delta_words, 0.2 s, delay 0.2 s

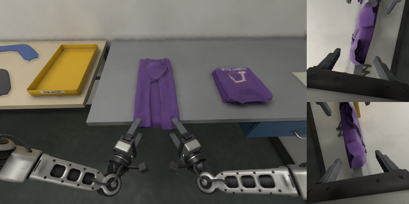R 81 502 301, -41 5 91, 0 -100 6, 88. L -56 501 299, 37 5 93, 0 100 -5, 88. Base. Head 0 49. Camera 1302, 0 75 66, 100 0 0

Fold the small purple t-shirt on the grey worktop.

R left 1 away 11 tipaway 1 L right 1 away 11 tipaway 0 B500500500 E499499
